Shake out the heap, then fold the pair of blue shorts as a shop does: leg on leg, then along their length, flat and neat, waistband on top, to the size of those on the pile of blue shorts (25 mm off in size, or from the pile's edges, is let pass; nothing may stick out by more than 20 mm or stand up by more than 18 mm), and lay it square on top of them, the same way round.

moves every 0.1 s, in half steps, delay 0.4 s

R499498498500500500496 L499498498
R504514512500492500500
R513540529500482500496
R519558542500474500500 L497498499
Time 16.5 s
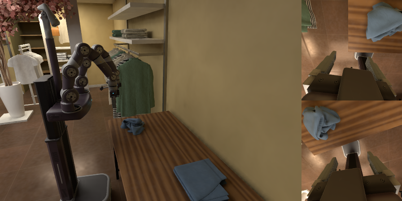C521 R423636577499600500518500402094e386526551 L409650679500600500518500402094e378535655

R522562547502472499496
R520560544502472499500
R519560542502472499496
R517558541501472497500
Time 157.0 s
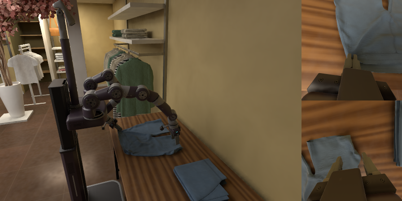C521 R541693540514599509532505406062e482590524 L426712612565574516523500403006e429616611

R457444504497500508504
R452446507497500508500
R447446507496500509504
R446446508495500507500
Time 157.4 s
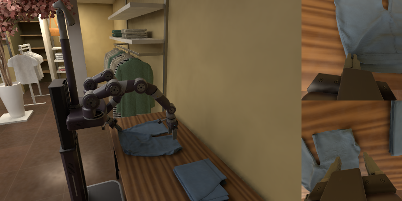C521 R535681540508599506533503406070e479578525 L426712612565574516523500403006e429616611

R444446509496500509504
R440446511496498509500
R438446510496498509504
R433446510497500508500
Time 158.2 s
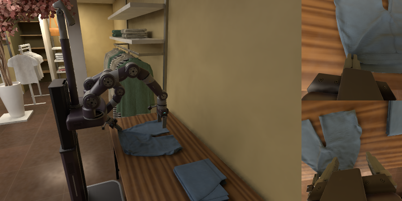C521 R514659543498600501533501406086e466554528 L426712612565574516523500403006e429616611

R423452513496500509500
R450468508
hold
hold
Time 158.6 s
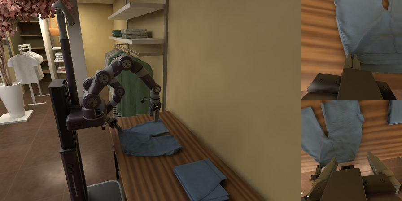C521 R499648546494600498533500406094e456543529 L426712612565574516523500403006e429616611

R500500500
hold
hold
L497498499
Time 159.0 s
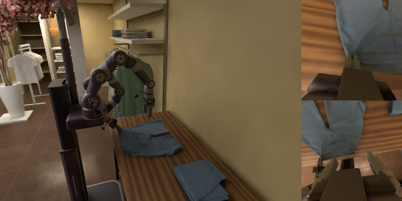C521 R488642547490599496533500406094e448537529 L426712612566574516523500403006e429616611

hold
L500498500500502500500 B500500501
L501498497 B500500503
L501500497 B500499504
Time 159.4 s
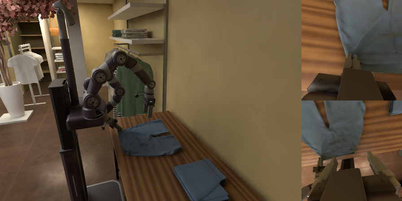C521 R489642547490599496533500406094e449537529 L426712612565574516523500403006e429616611

L501500497500502500500 B500499505
L503498496 B501499506
L503498496500502500500 B501499507
L503498496500504500500 B500499507
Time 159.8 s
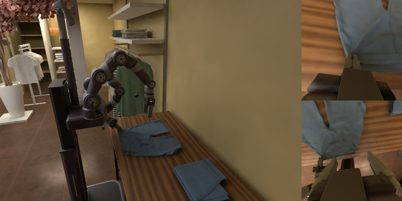C521 R489642548490599496533500406094e449537530 L426712612565574516523500403006e429615612

L504498495500504500500 B500498508
L504498495500504500500 B501498510
L506498495500504500500 B501498511
L506500495500504500500 B500498511
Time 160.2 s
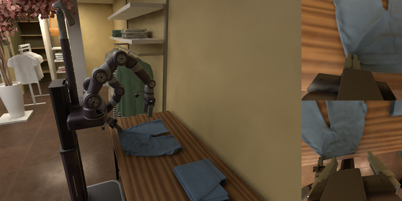C521 R489642550490599496535500406094e450537531 L426712612565574516523500403006e428615613

L506500495500506500500 B500498512
L505498493500506500500 B501498514
L507498492500506500500 B501498515
L510498493500506500500 B501497515
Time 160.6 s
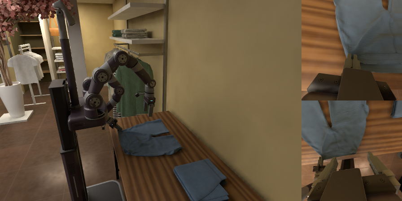C521 R490642552490599496538500407094e451537532 L426712612565574516523500403006e427614613

L510498493500506500500 B501497516
L509498491500506500500 B501497517
L509498491500508500500 B501497517
L509498491500508500500 B501497518
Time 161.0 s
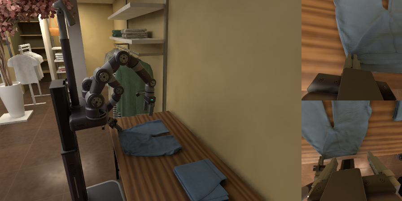C521 R490642556490599495541500409094e452537534 L426712612565574516523500403006e426614614

L512500492500508500500 B501497519
L512500492500508500500 B501497520
L511498490498508501500 B502497521
L511498487498508501500 B502496521
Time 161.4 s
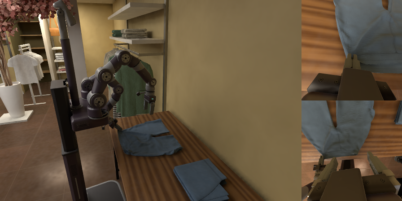C521 R490642560490599495545500411094e453537537 L426712612565574516523501403006e425613615

L512498489500510500500 B501496521
L515498490499510498500 B501496522
L512498489499508498500 B501496523
L512498489500508500500 B501496524
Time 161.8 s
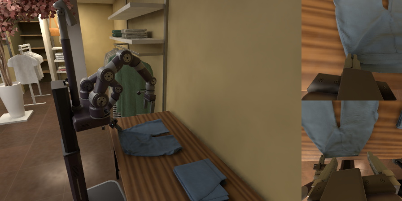C521 R491642566491599494551500414094e455537540 L426712612565574515523500403006e423612616

L514498488500510500500 B501496524
L514498488500510500500 B502496524
L514500488500510500500 B502496524
L514500488500510500500 B502496525
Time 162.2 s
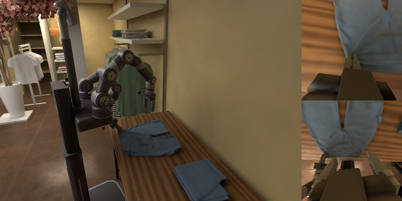C521 R490642572491599494556500417094e456537544 L426712612565574515523500403006e421611617

L514498488500510500500 B501496525
L514498488500510500500 B501496525
L513498486500512500500 B502496525
L515498485500512500500 B502495526
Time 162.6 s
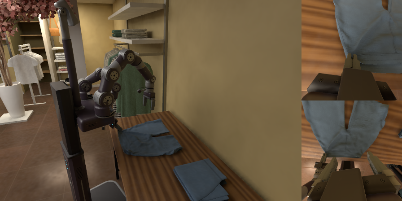C521 R490642579491599493562500421094e458537549 L426712612565574515523500403006e418609618

L516498487500510500500 B501495526
L516498487500510500500 B501496526
L516498487499510498500 B502496526
L514498488499510498500 B502495526
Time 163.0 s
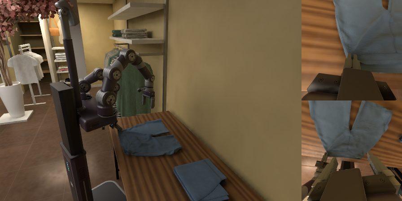C521 R488642586492599493568500426094e459537553 L426712612565574515522500403006e416608618

L514500488500510500500 B502495526
L516498487500512500500 B501496526
L515498485500512500500 B501496526
L513498486500510500500 B501496525
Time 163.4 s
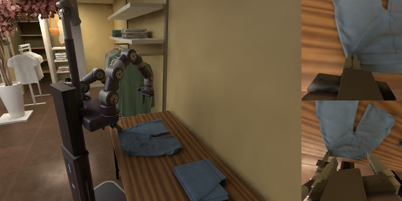C521 R487642593493599492573500432094e460537558 L426712612565574515523500403006e413607618

L513498486500510500500 B502496525
L514498488500510500500 B502496525
L515498490500510500500 B502495525
L515500490500510500500 B501496524
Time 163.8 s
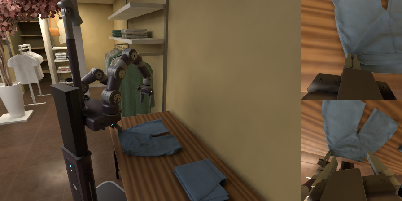C521 R485642600493599491578500437094e460537563 L427712612565574515522500402006e411606618

L513500486500510500500 B501496524
L513498486500510500500 B501496523
L512498489500508500500 B502496523
L512498489500508500500 B502496522
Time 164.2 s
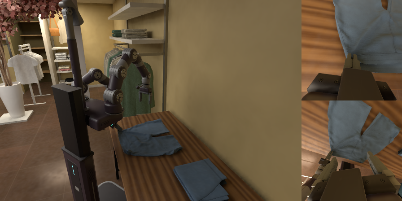C521 R482642606494599491582500443094e460537568 L427712612565574515522500403006e409605618

L512498489500510500500 B501496522
L513498491500510500500 B501496522
L512498489499508498500 B501497521
L510498488499508498500 B501497520
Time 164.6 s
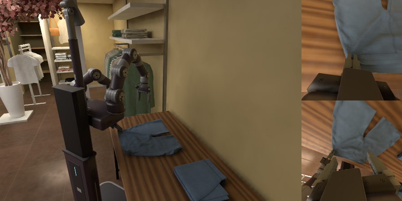C521 R479642612495599491586500449094e460537572 L427712612565574515522500403006e407605618

L511500490500508500500 B501497519
L511500490500508500500 B501497519
L511498490500506500500 B501497518
L509498491500506500500 B501497517
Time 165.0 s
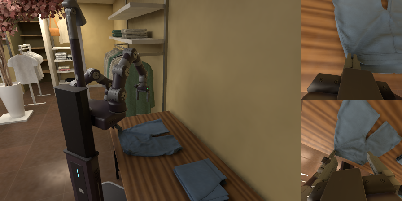C521 R476642617495599490589500455094e459537576 L427712612565574515522500402006e405604617

L509498491500506500500 B501497516
L509498491500506500500 B501497516
L508498494500506500500 B501497515
L508498494500506500500 B501498514
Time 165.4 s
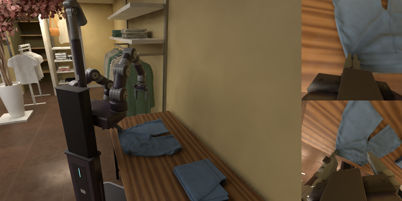C521 R472642622496599490592500461094e458537581 L427712612565574515522500403006e403604616

L507498492500506500500 B501498513
L505498493500506500500 B501498512
L504498495 B501498511
L504500495500504500500 B500498510
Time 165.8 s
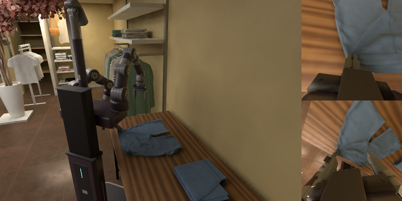C521 R470642625496599490593500464094e458537583 L427712612565574515523500403006e403603616

L505500493500504500500 B500498509
L503498494500504500500 B500499508
L504498495 B501499507
L503498496500502500500 B501499506
